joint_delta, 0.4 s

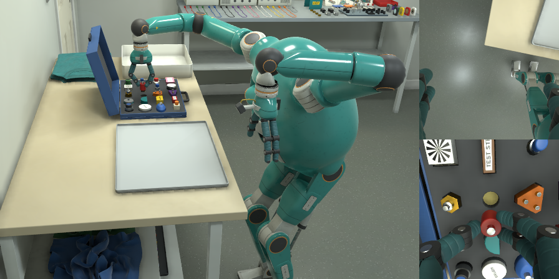R joints 83 88 -54 93 -83 93 35, 499 -412 89, -1 1 -100, -99 14 1, 17, tips 0 -17 146, 12 16 147, -12 16 147. L joints 73 128 -39 120 -57 90 -67, 325 425 212, 1 0 -100, 0 -100 0, 126, tips 0 75 145, 12 -74 147, -12 -74 147. Torso joints 421. Base. Camera 832 1477 827, -29 -84 -46, -95 30 4

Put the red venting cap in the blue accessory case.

R466514495499496466477485t500507498i500494499m500495498 L500500501500500501500500
